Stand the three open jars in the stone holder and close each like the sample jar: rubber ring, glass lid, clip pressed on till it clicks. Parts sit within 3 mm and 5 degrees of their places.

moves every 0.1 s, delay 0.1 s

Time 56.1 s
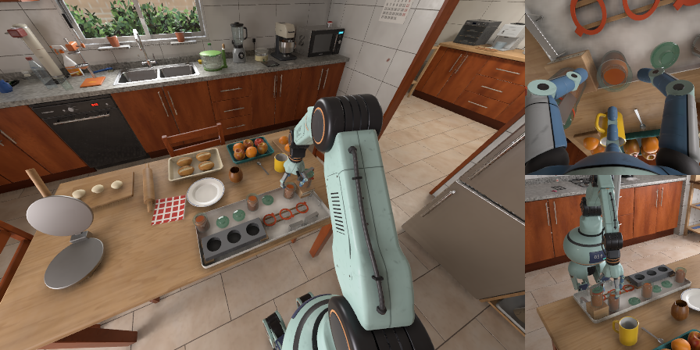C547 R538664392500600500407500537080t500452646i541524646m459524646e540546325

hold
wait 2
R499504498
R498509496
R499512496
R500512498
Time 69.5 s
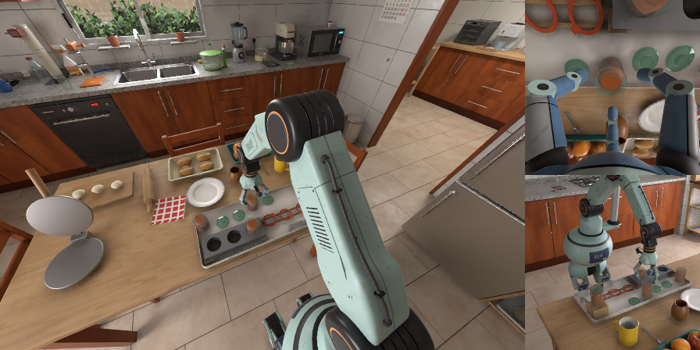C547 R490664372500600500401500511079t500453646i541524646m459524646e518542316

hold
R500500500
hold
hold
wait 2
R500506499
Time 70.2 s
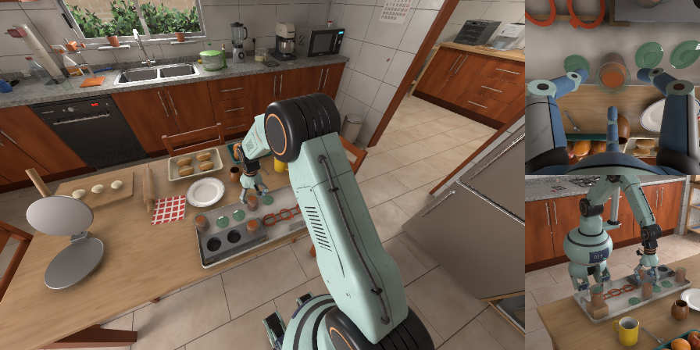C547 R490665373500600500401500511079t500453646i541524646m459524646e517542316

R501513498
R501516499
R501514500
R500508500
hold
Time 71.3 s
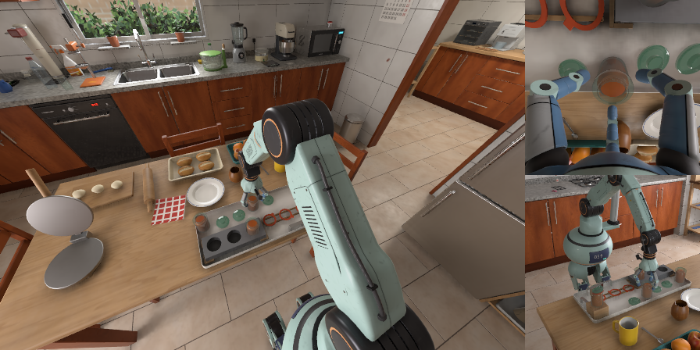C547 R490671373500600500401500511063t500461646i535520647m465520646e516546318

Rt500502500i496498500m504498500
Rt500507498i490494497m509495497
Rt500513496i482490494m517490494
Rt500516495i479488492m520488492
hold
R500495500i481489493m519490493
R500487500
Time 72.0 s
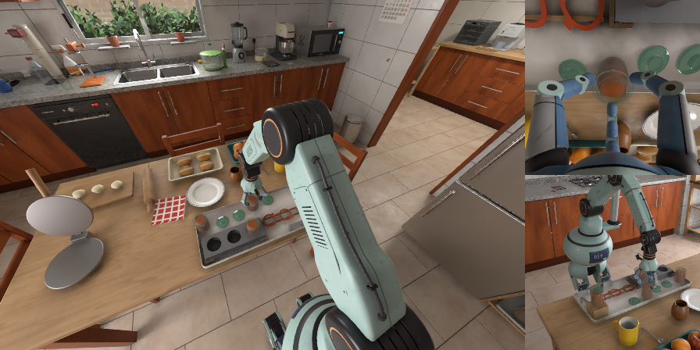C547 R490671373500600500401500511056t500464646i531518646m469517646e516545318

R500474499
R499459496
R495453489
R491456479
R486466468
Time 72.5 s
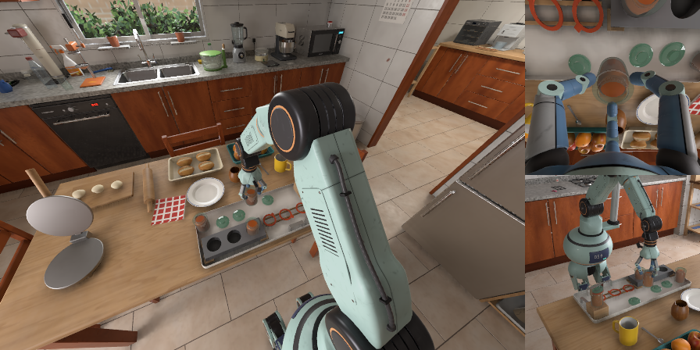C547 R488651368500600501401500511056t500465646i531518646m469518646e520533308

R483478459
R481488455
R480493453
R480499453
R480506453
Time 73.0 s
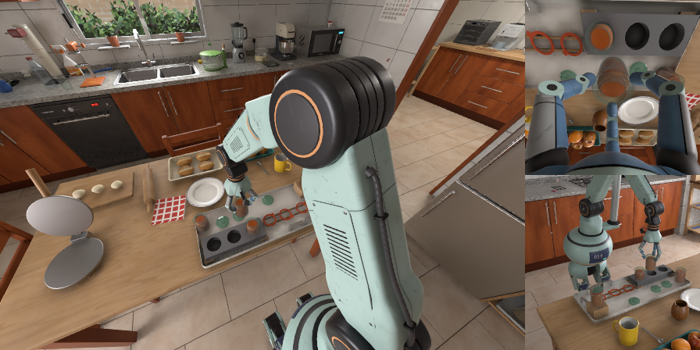C547 R479645346500600501401500511056t500465646i531518646m469518646e519525296

R483518460
R488531471
R493535483
R497528492
R499517498
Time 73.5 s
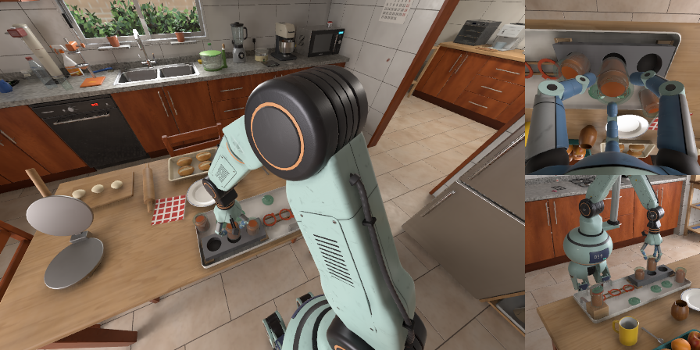C547 R472659330501600501401501511056t500465646i531518646m469518646e512528294

Ri481488493
hold
hold
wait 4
R500501500
R500503500
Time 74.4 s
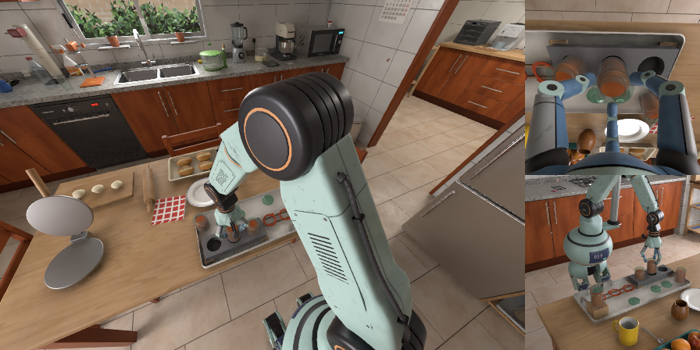C547 R472661330500600501401500511056t500465646i532518646m469518646e510529295

R500504501
R500504501
R500505500
R500505500
R500505500
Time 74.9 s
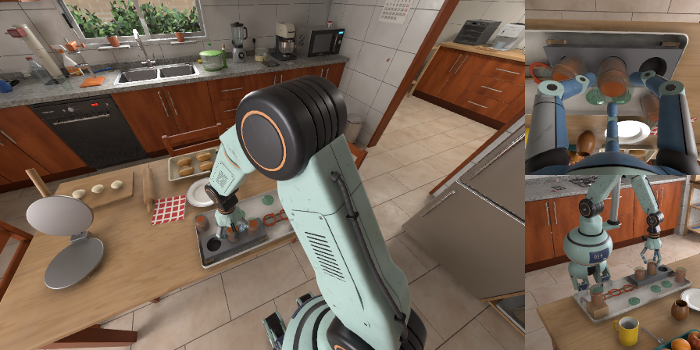C547 R472664330500600501401500511056t500465646i532518646m469518646e509530296

R500505500
R500505500
R500504500
R500504500
R500505500
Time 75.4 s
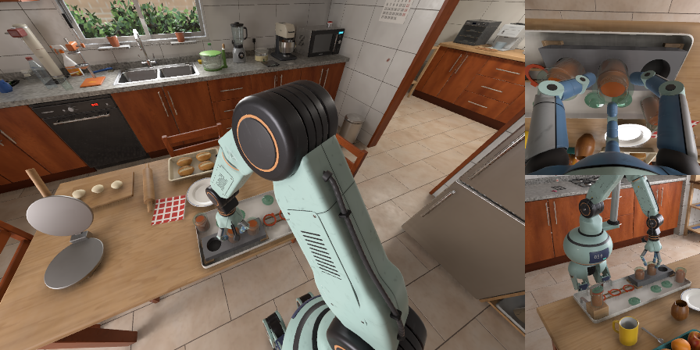C547 R472667330500600501401500511056t500465646i532518646m469518646e508532298

R500505500
R500505500t500512497i486490495m514492496
R500503500t500504499i495497499m505497499
Rt500499500i501501500m499500500
Rt500497500i502502500m497502500
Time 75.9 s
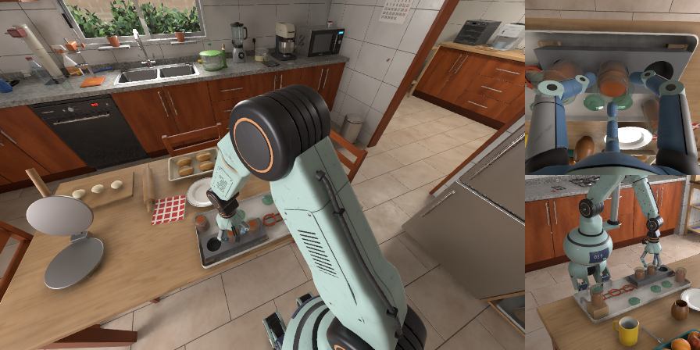C547 R472669331500600501401500511058t500463646i533519646m468518646e507533299

Rt500495500i504502500m496502500
Rt500491500i507504500m492505500
Rm494504500
Ri504502500
Ri501501500
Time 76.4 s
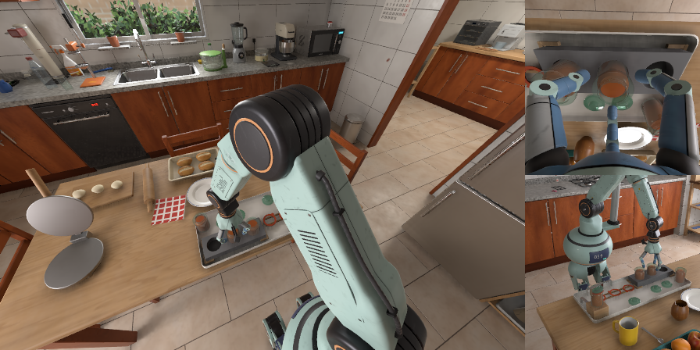C547 R472670331500600501401500511075t500455646i539523646m461523646e507533299

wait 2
R500493500
R498485500
R490479503
R480479508i501500500
R468486513
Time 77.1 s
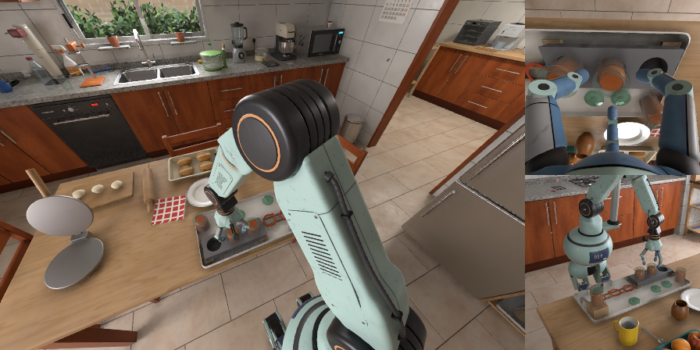C547 R469663332500600501401500511076t500454646i540523646m460523646e508531296

R458494516t500499500i501501500m499501500
R453500517
R453503518i501501500
R456506517500500501500
R460507515
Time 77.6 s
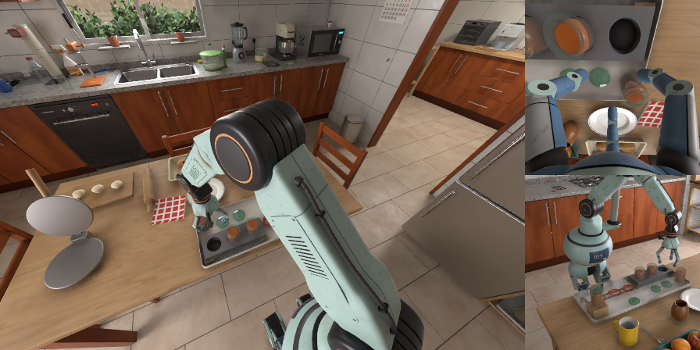C547 R446661341501600500401501511078t500453646i541524646m459524646e496543301

R469509511
R482509507
R492506503
R498502501
hold
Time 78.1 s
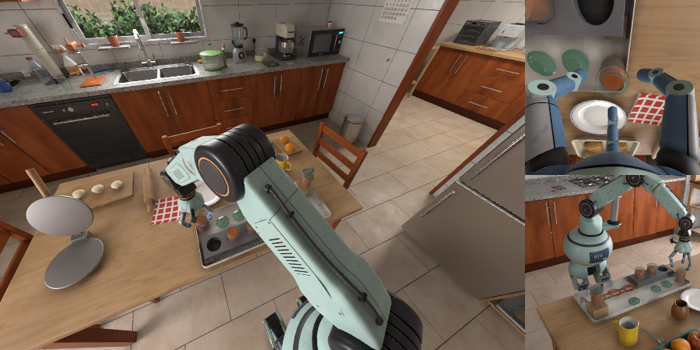C547 R435665345500600500401500511078t500453646i541524646m459524646e490550303

hold
hold
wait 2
R500506502
R499513504
R499516503
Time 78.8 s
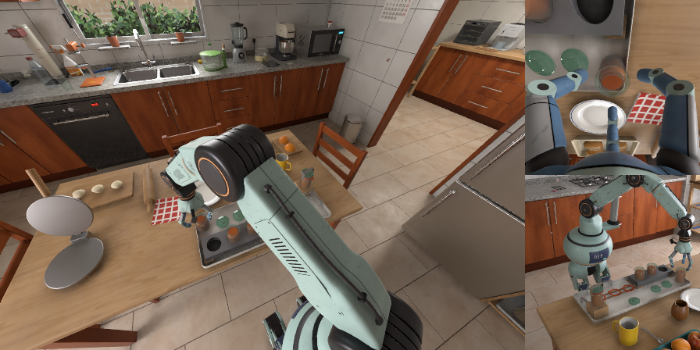C547 R435667346500600501401500511078t500453646i541524646m459524646e490552304

R500515501
R500509500
hold
hold
hold
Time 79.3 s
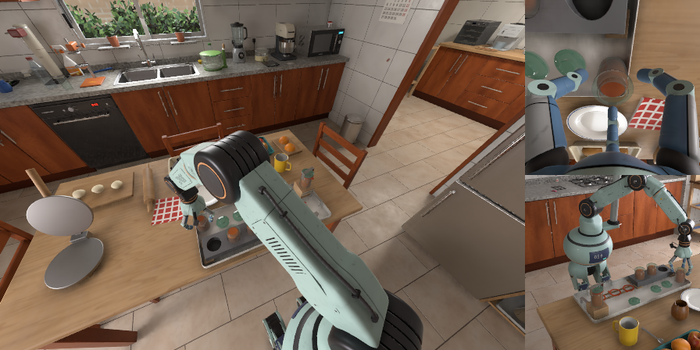C547 R434672346500600501401500511078t500453646i541524646m459524646e488554305

hold
Rt500512500i490494500m510494500
hold
Rt500511500i490494500m510494500
Rt500502500i496498500m504498500
Rt500507498i490494497m510494497
Rt500514496i483490494m518490494
R500496500t500516495i480488493m520488493
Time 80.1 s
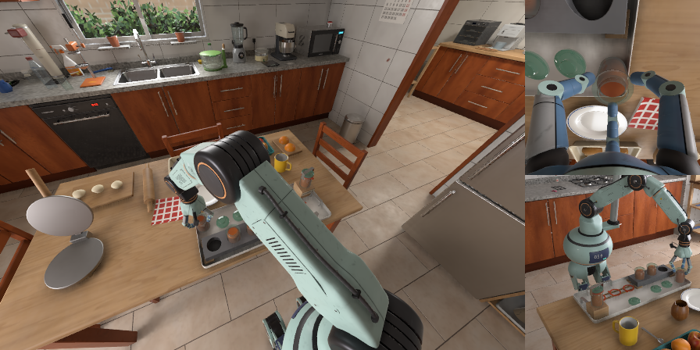C547 R434672346500600501401500511057t500464646i532518646m468518646e489554305

R501488499
R505479494i481489493
R512473484
R519474474
R525482467
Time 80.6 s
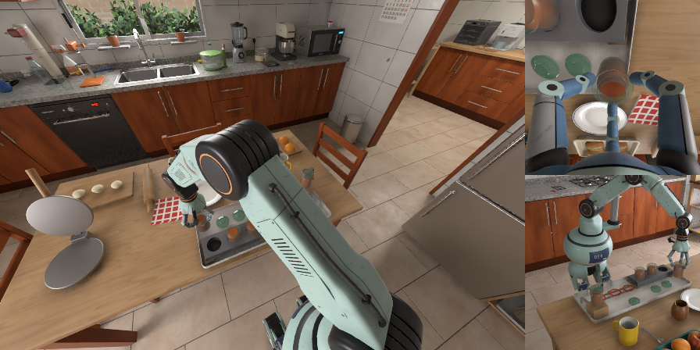C547 R438663341500600501401500511056t500464646i531518646m469518646e492547301

R528491464
R528496464
R523500470
R515505479
R508505489
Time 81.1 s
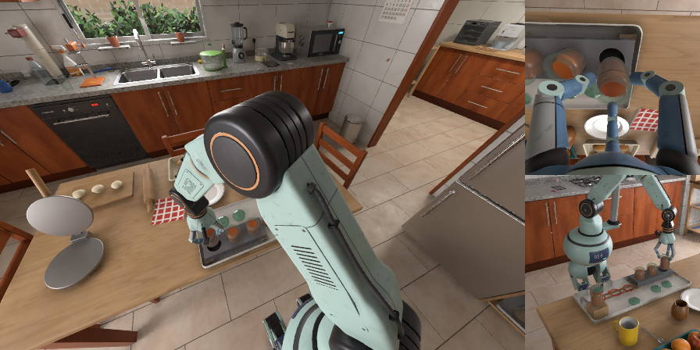C547 R451660324500600501401499511056t500464646i531518646m469518646e501533292

hold
hold
hold
R500500500
hold
hold
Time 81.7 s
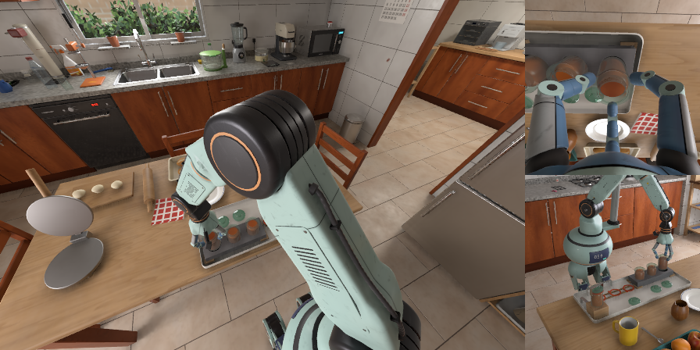C547 R453661322500600501401500511056t500464646i531518646m469518646e501532292

hold
R500500500
R500502501
R500504502
R500505502
R499505501
R499505500
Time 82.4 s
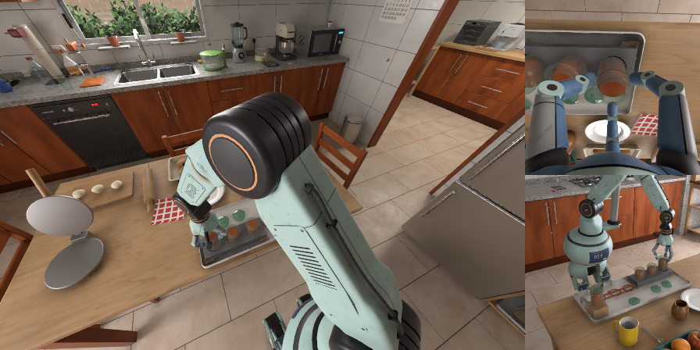C547 R453663323500600500401500511056t500464646i531518646m469518646e500534293

R500505499
R501505500
R500504500
R500505500
R500505500
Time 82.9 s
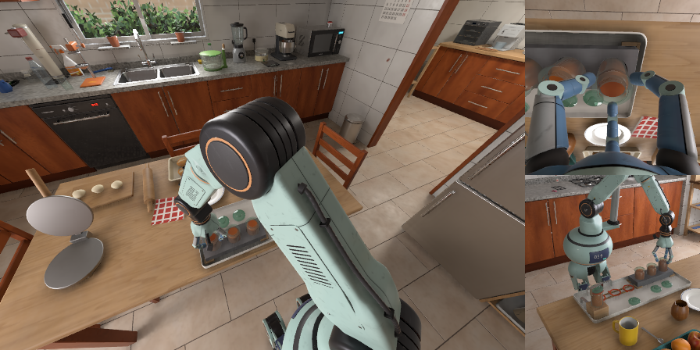C547 R452666322500600501401500511056t500464646i531518646m469518646e498536294

R500505500
R500504500
R500505500t500512496i485491495m515491495
Rt500505499i494496499m506496499
R500501500t500499500i501500500m499500500
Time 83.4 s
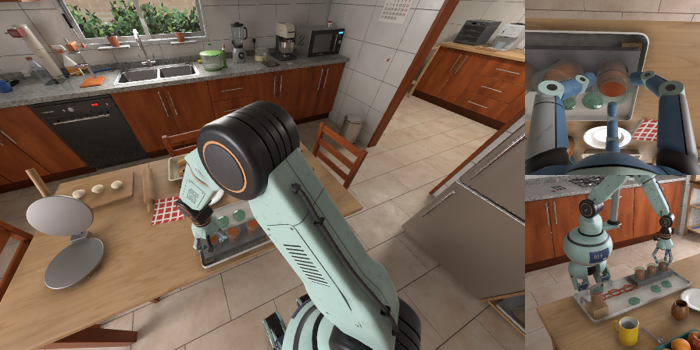C547 R452669322500600501401500511056t500464646i531518646m469518646e497537295

Rt500497500i502502500m498501500
Rt500495500i504502500m496502500
Rt500491500i507505500m492505500
Rt500493500i506504500m493504500
Ri504502500m496503500
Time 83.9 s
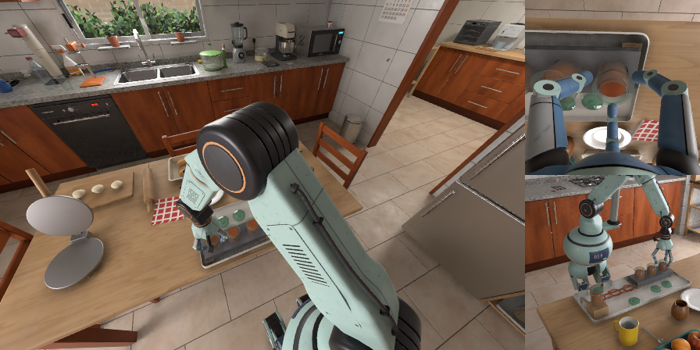C547 R452670323500600501401500511071t500456646i537522646m463522646e497537295

Rm499501500
hold
hold
R500491500
R502483501
R513478506500498500500
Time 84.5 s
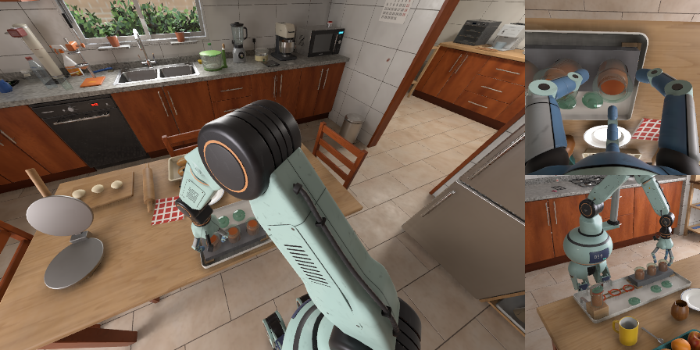C547 R453666323500600501401500511076t500454646i540523646m460523646e499535294

R525478512500495500500
R537484518500493500500
R544493522500491500500
R547499523500490499500
R547500523500490499500t500501500i499500500m501499500
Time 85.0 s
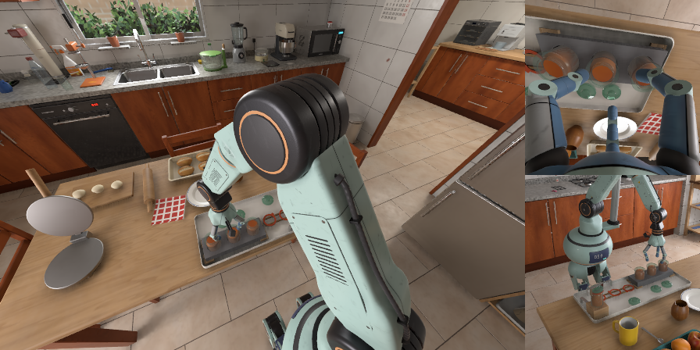C547 R472659332499600500400499497076t500454646i540523646m460523646e512528295

R547501523500490499500
R548501523501490499500
R547500524501491499500
R548501524500491499500t500501500i499499500m501499500
R547501523500490499500m500500501
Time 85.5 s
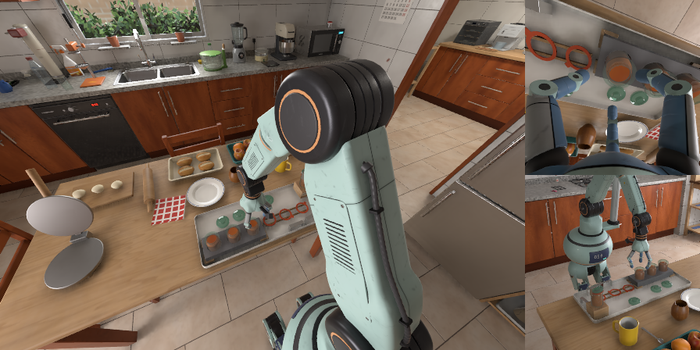C547 R498660345499600500402499479074t500455646i539523646m461522646e523526300

R548501523501490499500m500501500
R548502524501490499500
R547505523501490499500m500500499
R543515521500491499500m500499500
R538527518500492499500
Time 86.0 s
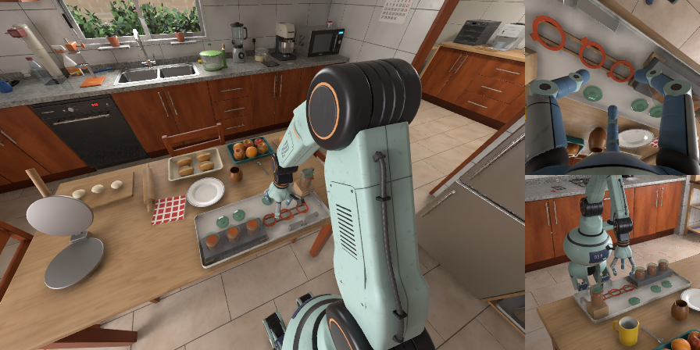C547 R523663357499600500408499461073t500455646i538522647m461522646e533529308

R526539513501495499500
R514545508501497499500
R505538503
R501526500
R500513499
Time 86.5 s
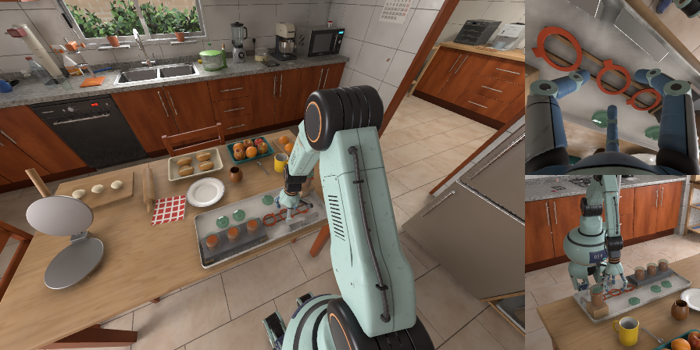C547 R531681360500600500410500456073t500455646i538522647m461522647e535540320

hold
hold
hold
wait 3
R498504501
R496509501
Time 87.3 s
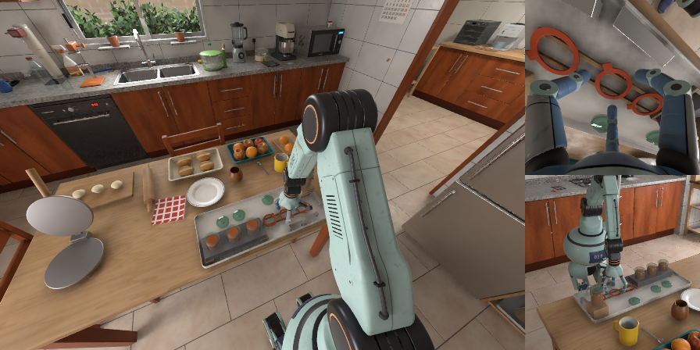C547 R531683360500600500410500456073t500455646i538522647m461522647e534543322

R496510501
R498509501
hold
R500502500
hold
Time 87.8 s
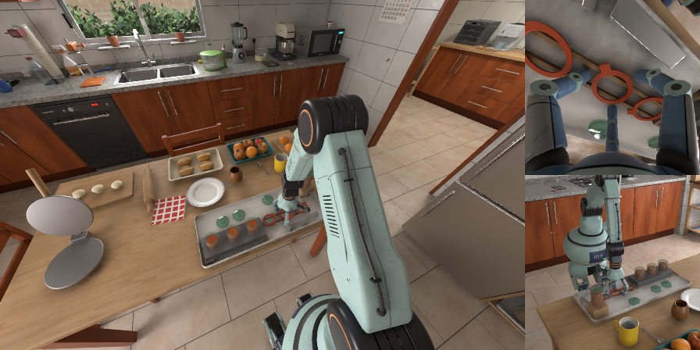C547 R530687361500600500410500456073t500455646i538522646m461522647e533546324

hold
Ri500501500
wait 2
R500500501t500505500i496498500m505498500
hold
R501500501t500505500i496498500m505498500
Rt500505500i496498500m504498500
R500500500t500501500i498499500
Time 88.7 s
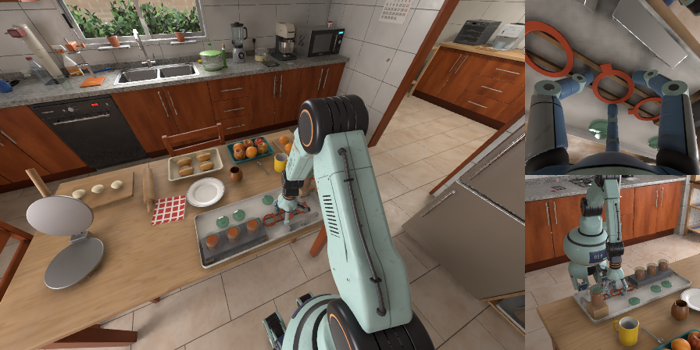C547 R530687361500600500410500456062t500461646i534520646m467520647e534546324

Rt500501500i498499500m502498500
Rt500501500i498499500m502498500
R500499500
R500491500t500502500i498499500m502499499
R499480499
R497466498500501500500
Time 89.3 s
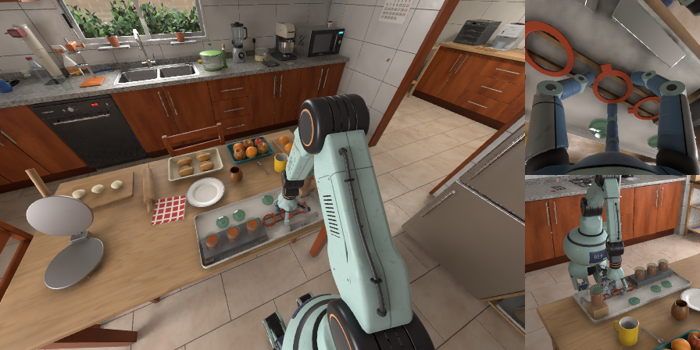C547 R530686361500600500410500456059t500462646i533519646m468518647e534545323

R494457496500502500500
R484456491500505500500
R473463486499508500500
R464476482499511500500
R458487480499513501500
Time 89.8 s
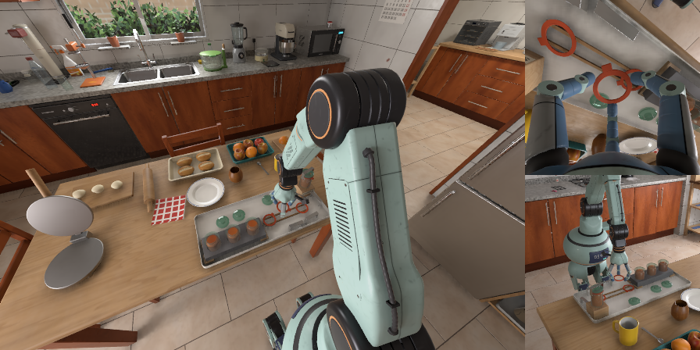C547 R521664356500600501406500465058t500463647i532519646m469518646e531529307

R455494479499514501500t500501500i498499500m502499500
R455497478499514501500
R455497477500514501500
R455497477500515501500
R456497478499515501500
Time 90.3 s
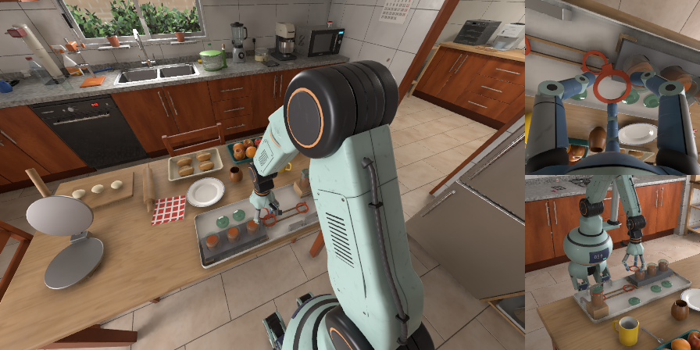C547 R497661344500600501400500491057t500464647i532519647m469518646e521527300

R456498478499514501500
R455498478499514501500i499499500m501500500
R454497478499514501500
R456497478499514501500
R456499478500514501500
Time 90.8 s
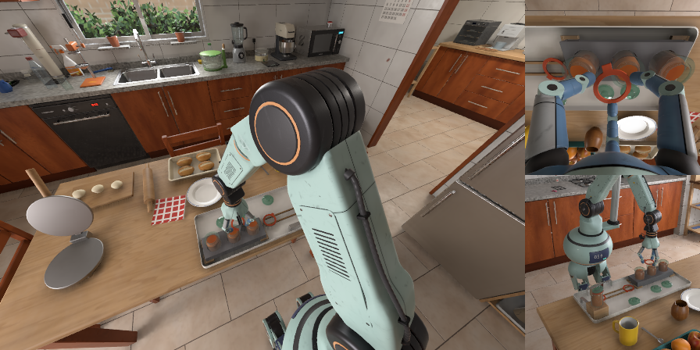C547 R473659333500600500402500518057t500464647i532518647m469518646e511529295

R456502478500514500500
R460506480499513501500
R472511486499509501500
R485514492500505501500i500500499
R494510497
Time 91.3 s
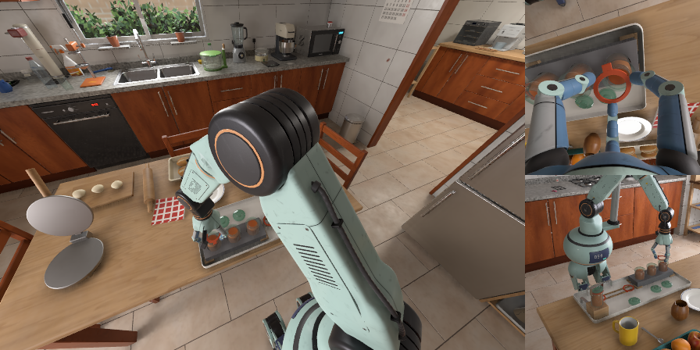C547 R454662323501600500407500538057t500464647i532518647m469518646e501533293

hold
Ri499500500
Ri498499500
Rt500501500m502499500
hold
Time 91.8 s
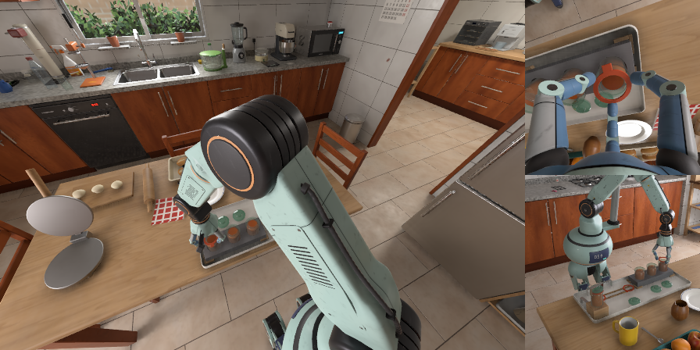C547 R452664323500600501408500539056t500464647i532518646m469518647e499534293

hold
R499503500500498500500
R499506500500497500500i499500500m501499500
R499507500
R500507500
R501505499i499500500m501500500
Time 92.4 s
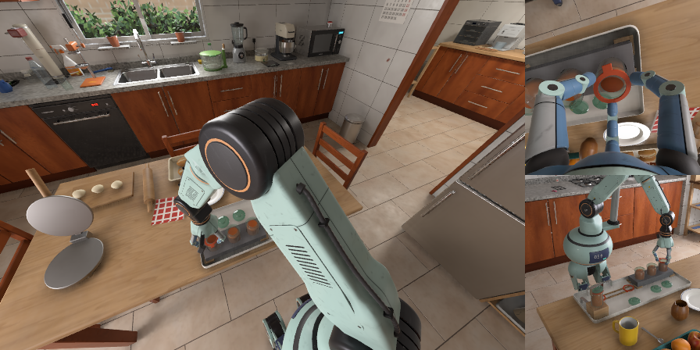C547 R452667323500600501407500537056t500464647i532518646m469517647e498536294

Rt500499500i501500500m499501500
R500501500t500497500i503501500m497502500
Rt500495500i505502500m496502500
Rt500494500i505503500m494503500
Rt500496500i503502500
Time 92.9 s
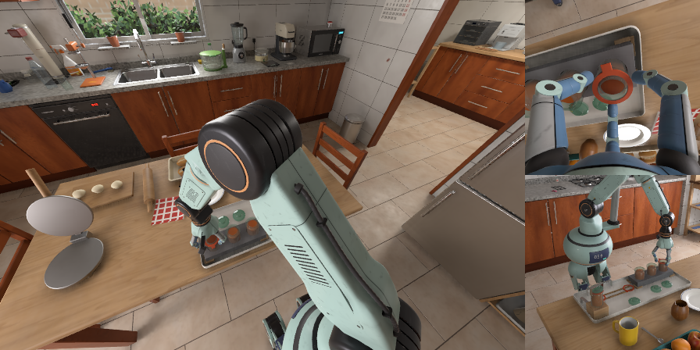C547 R452668322500600501407500537066t500459647i536521646m465520647e498536294

Rm498501500
hold
hold
R500491501
R500483506t500505500i496498500m504497500
R503486522
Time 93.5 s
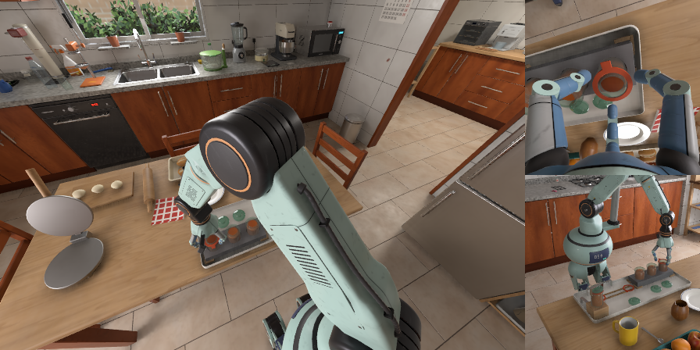C547 R452664324500600501407499537068t500458647i537521646m464521647e500534293

R505495540t500505500i496498500m505497500
R506506550t500505500i496498500m505498500
R506517551t500505500i496498500m505498500
R505528543t500505500i496498500m505497500
R504536532t500505500i496497500m504497500
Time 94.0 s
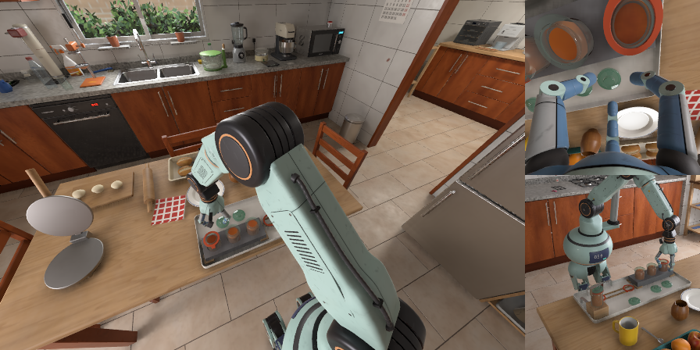C547 R455669347500600500407500537053t500466647i531518646m471517647e499544305

R503534519i496497500m503498500
R501525508i499499500
R500514502t500502499i498499499m503498499
Rt500501500i498499500m501500500
hold
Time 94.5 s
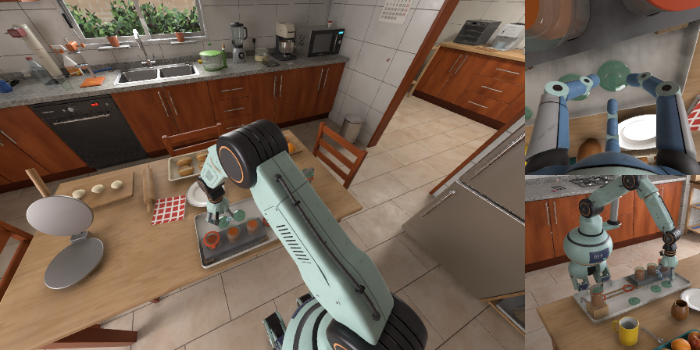C547 R456680352500600500407500537044t500471646i527515646m475514646e497552311

Rt500499500m499501500
hold
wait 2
R499504499
R499509498
R499510499
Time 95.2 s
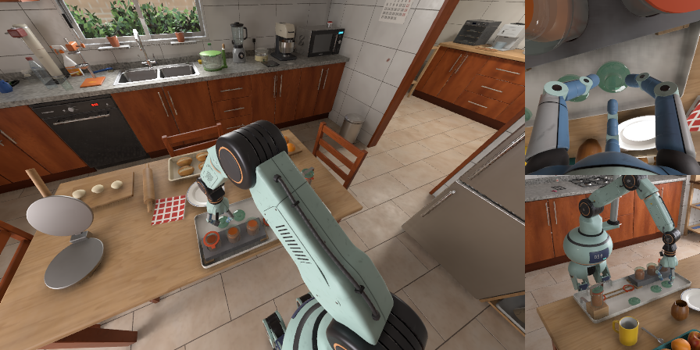C547 R456682352500600500407500537044t500470646i526515646m474515646e496553311

R499509500
R500506500
hold
hold
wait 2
Rt500511500i490494500m510494500
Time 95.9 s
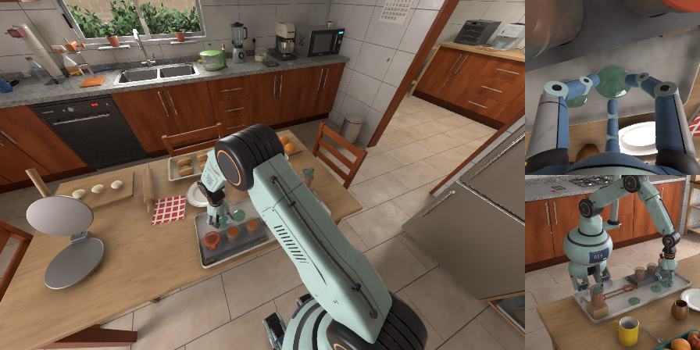C547 R455685352500600500407500537044t500470646i526515646m474515646e495555312

hold
Rt500511500i491495500m509494500
Rt500503499i495498498m504497498
Rt500506497i491495495m508495495
Rt500509495i488493493m512493493
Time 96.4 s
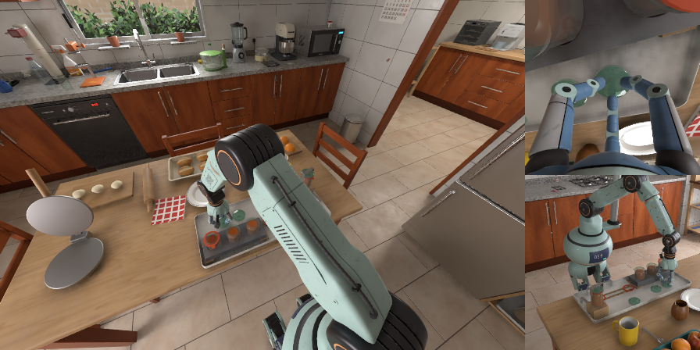C547 R455685352500600500407500537026t500479647i518510647m482510646e495555312

R500495500
R500487500m511494495
R500475499
R500463497
R499456491
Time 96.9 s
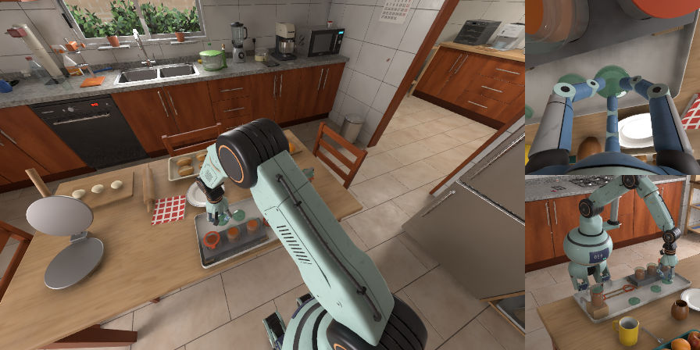C547 R455674351500600501407499537025t500479646i517510646m482510646e498548309

R498456482
R497462472
R496472461
R496483455
R495493454
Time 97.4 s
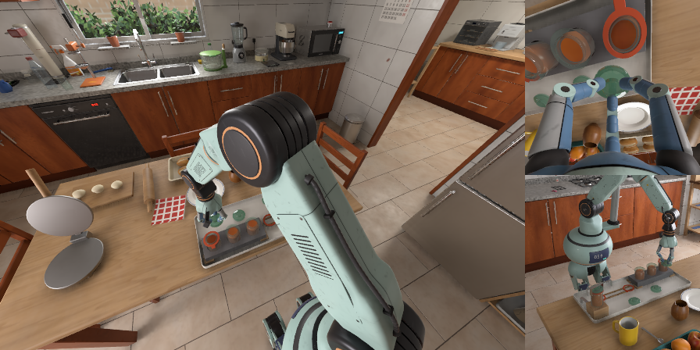C547 R454657334500600501407499537025t500480646i517510646m482510646e503533296

R496502462i490493495
R497509476
R499511489
R500506496
R500501499499500500500
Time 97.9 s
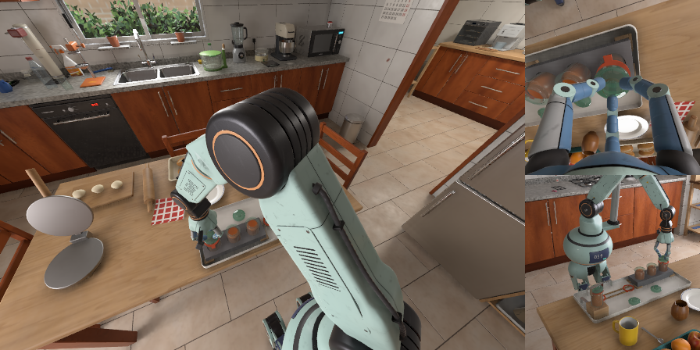C547 R453660323500600501407500537025t500479646i517510646m482510646e502532291

hold
hold
hold
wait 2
R499503500
R499506500
